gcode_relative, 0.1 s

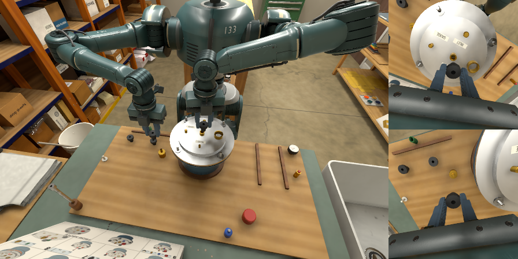R 373 -171 189, 0 -1 -100, 0 100 -1, 28. L 350 9 239, 1 0 -100, -25 97 0, 29. Base. Camera 774 51 676, -67 -12 -74, -16 99 -1

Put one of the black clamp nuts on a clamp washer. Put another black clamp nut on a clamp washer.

T1 G91 G1 X7.2 Y15.9 Z8.2 A-0.1 B0.1 C4.0 S24.5
T2 G91 G1 X-18.4 Y12.9 Z-0.1 A0.1 B0.0 C2.7 S24.3
